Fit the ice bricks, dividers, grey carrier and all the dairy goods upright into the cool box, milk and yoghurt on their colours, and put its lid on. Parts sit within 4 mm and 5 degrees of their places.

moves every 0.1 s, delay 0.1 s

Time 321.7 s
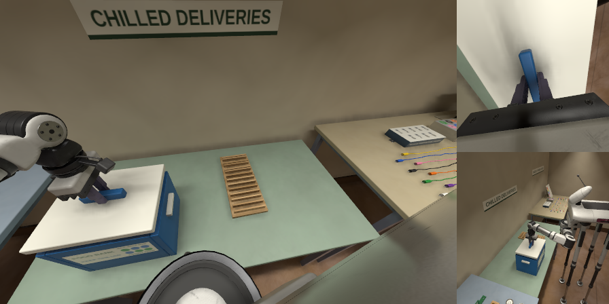C544 R412597307499600500517500402020e411552217

R501501500
R501503500
R501504500
R501504501
R501504501
R500504500
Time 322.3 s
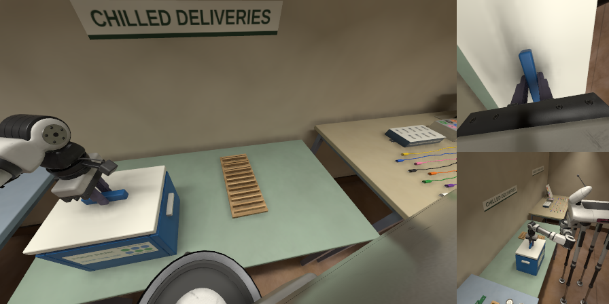C544 R412600307499600500517500402020e411553217

R500504500
R500503500
R500501500
hold
hold
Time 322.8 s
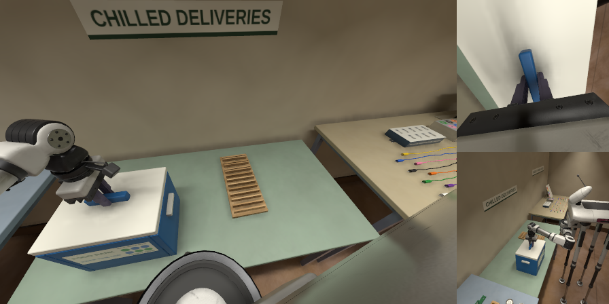C544 R412602308499600500517500402020e411555217

R500501499
R500504499
hold
hold
R500499500500500500500
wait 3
R500500500500500500530
hold
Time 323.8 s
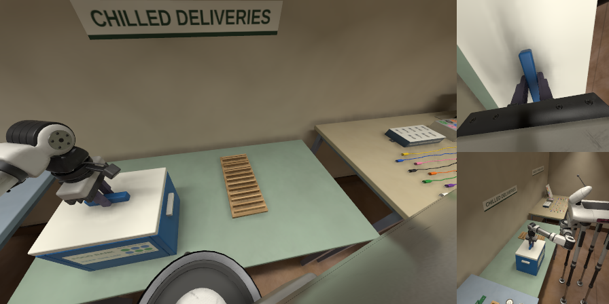C544 R412602308498600501517501402020e411555217

hold
hold
hold
hold
R500497500
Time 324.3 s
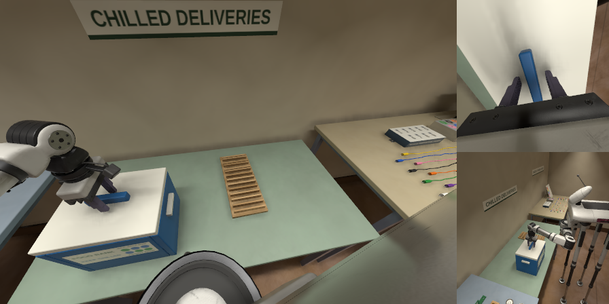C544 R412602308498600501517501402050e411555217

R500490500
R502478498
R506463496
R511453492
R517452487
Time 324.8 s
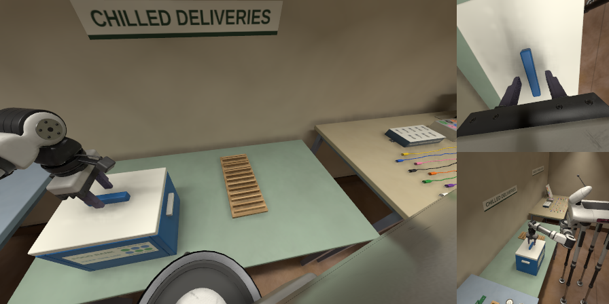C544 R413593307498600501517501401050e412551217

R519460485
R515472488
R509483493
R504493497
hold
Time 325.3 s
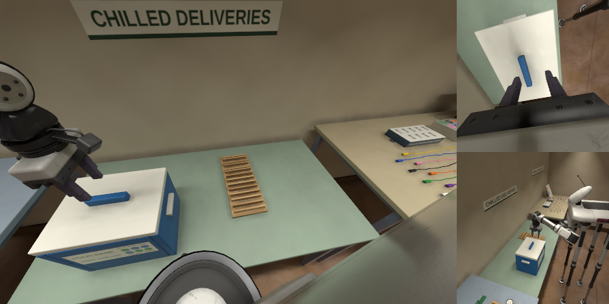C544 R421575301498600501517501401050e417542214

hold
hold
hold
hold
hold
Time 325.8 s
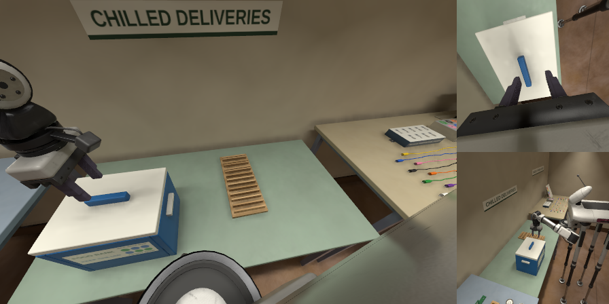C544 R421574301498600501517501401050e417542213

hold
hold
hold
hold
hold
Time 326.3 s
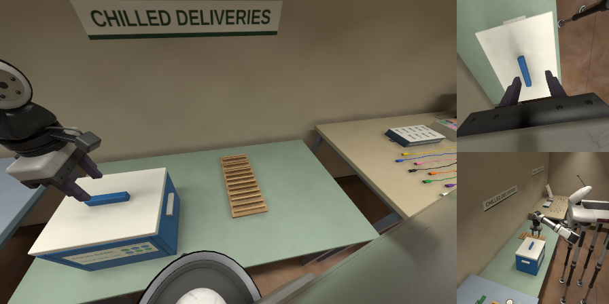C544 R421574301498600501517501401050e417542213

done
